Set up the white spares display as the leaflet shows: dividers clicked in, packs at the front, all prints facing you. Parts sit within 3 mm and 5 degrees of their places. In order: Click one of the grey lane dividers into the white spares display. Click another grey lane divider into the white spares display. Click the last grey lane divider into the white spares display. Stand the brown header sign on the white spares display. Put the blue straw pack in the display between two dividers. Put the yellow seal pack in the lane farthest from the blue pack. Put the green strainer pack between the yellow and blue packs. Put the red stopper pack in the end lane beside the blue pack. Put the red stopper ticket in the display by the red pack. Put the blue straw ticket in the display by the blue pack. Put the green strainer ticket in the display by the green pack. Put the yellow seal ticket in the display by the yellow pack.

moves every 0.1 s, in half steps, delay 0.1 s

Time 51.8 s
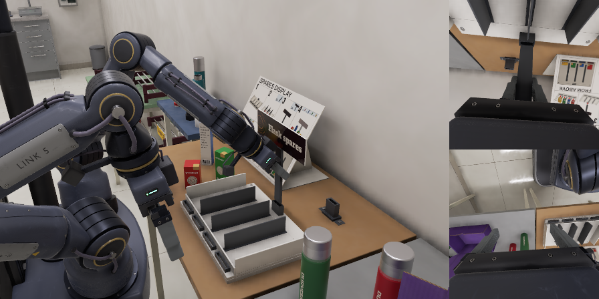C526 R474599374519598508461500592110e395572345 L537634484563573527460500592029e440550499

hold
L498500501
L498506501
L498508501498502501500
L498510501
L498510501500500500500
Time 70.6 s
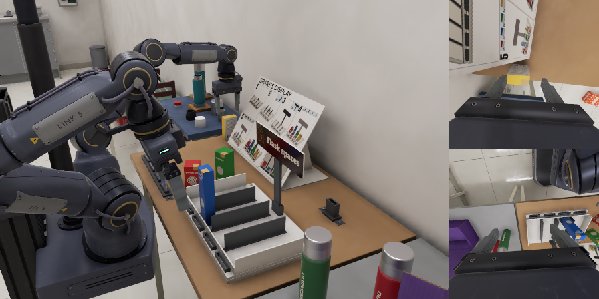C526 R474598406519598508460500592110e395572376 L500638624500600499410500457073e435570581

L502510508
L497504499
hold
hold
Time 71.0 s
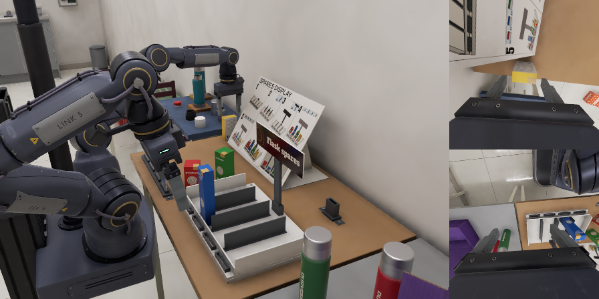C526 R473598406519598508460500592110e395572376 L501641627500600500410500457073e437574583

hold
L499512498500502500500
L499524498
L497530499
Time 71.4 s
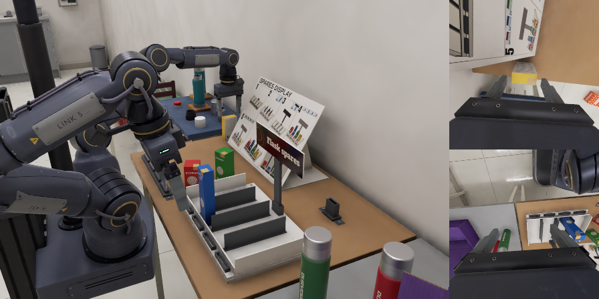C526 R473598406519598508460500592110e395572376 L501643627500600500409500458073e437574583

L497530499
L497524499
L497518499
L497512499
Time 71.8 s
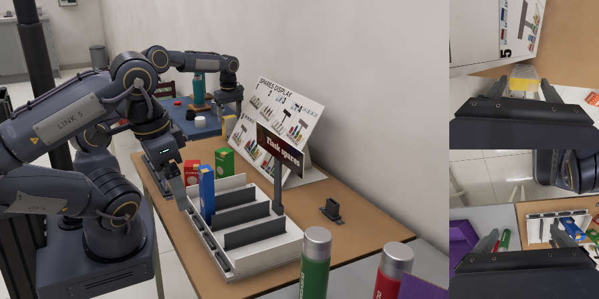C526 R473598406519598508460500592110e395572376 L501648627500600500409500458073e437575584

hold
L500500500
L499498498500500500482
hold
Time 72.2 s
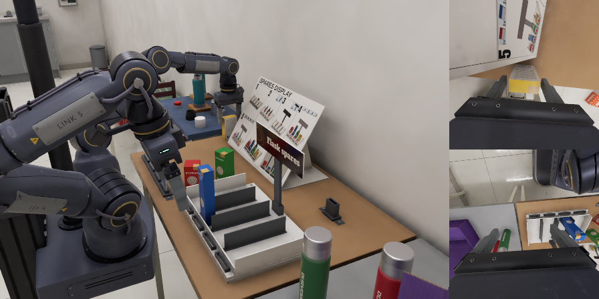C526 R473598406519598508460500592110e395572376 L501650627500600500409500458073e438576584

L497498499
hold
hold
hold
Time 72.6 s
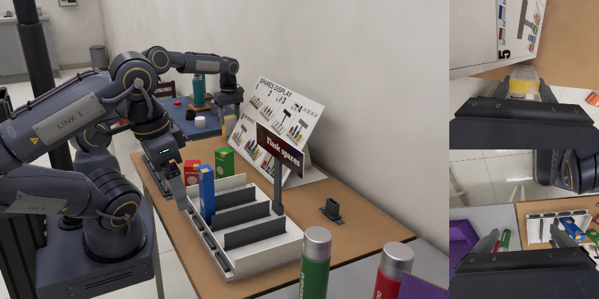C526 R473598406519598508460500592110e395572376 L501650627500600500409500458056e438576584

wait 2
L499478498
L497452499500502500500
L495420494500508500500
L491398485500514500500
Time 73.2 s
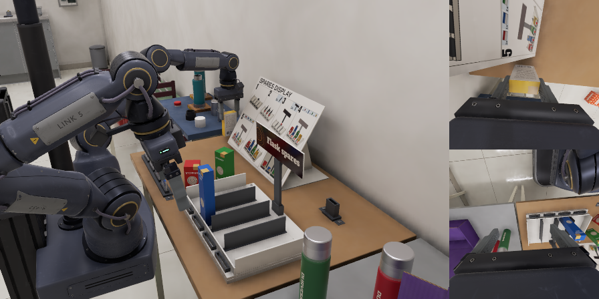C526 R473598406519598508460500592110e395572376 L501644627500600500409500459056e437574583

L479396465500524500500
L467410445500534500500
L458440420500546500500e432430472
L458468401500558500500
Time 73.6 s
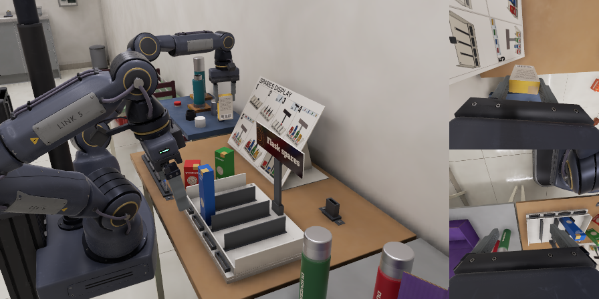C526 R473598406519598508460500592110e395572376 L496623617500600500402500479056e431564578

L470480395500564500500
L485478392500570500500
L496478398500572500500
L501476404498570501500
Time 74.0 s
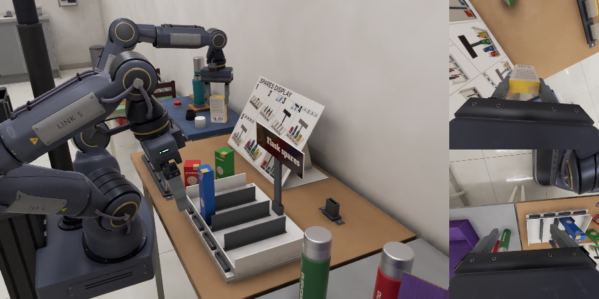C526 R473598406519598508460500592110e395572376 L491618594500600501404500529056e417552571

L505474403499572503500
L508472404500572500500
L509472401500572500500
L510472403500570500500
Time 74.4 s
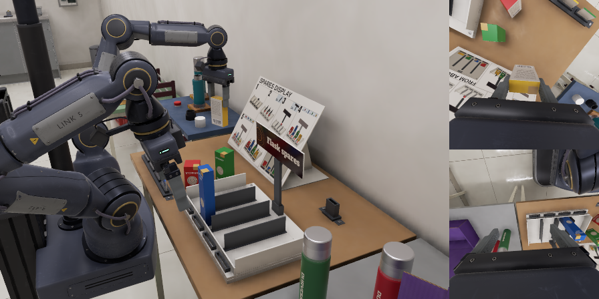C526 R473598406519598508460500592110e395572376 L492613573500600501433500574056e414548567

L512472404498572501500
L513472405498572501500
L512472404500570500500
L511476402500570500500
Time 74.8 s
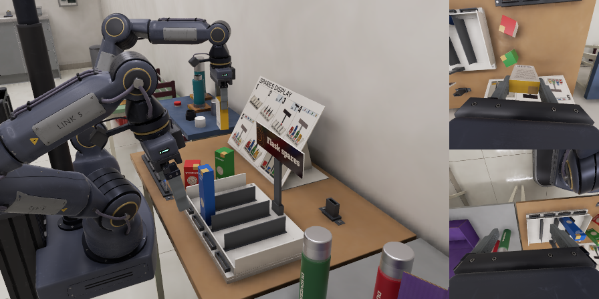C526 R473598406519598508460500592110e395572376 L495607552500600500482500598056e417547564

L510478405500570500500e532508489
L510480405498572501500
L508482404498572501500
L507484402500570500500
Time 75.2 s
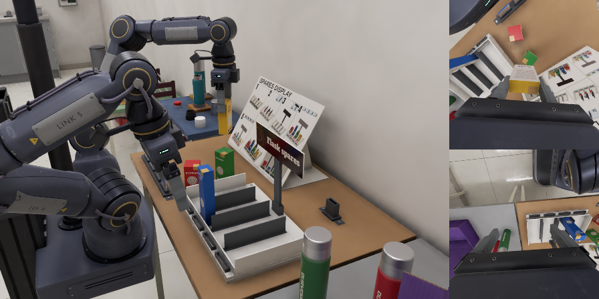C526 R473598405519598508460500592110e395572376 L498602531500600500535500594056e424549560

L506484400499572498500
L506486400499572498500
L507490402500572500500
L505492403500570500500
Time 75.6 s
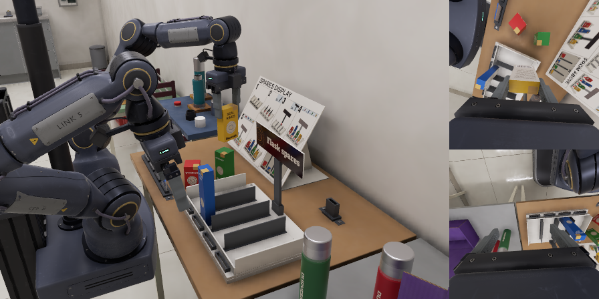C526 R473598405519598508460500592110e395572376 L499600511500600500574500567056e433551553

L502494402498570501500
L502494402500570500500
L502498402499570498500
L501500398499572498500
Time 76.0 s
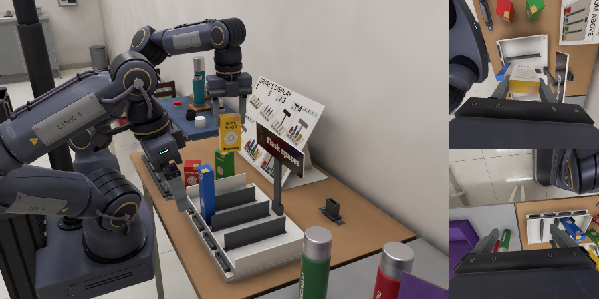C526 R473599405519598508460500592110e395572376 L501598487500600500599500513056e444555541

L498504402500572500500
L498508402500572500500
L500516405497570499500
L500524405497570499500e526542419
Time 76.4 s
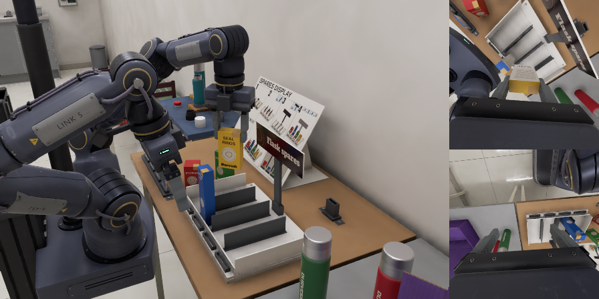C526 R474599405519598508460500592110e395572376 L501600465500600500591500459056e451561524

L500542401500572500500e523550412
L500560401500568500500
L499578414499556498500
L500598429499546498500
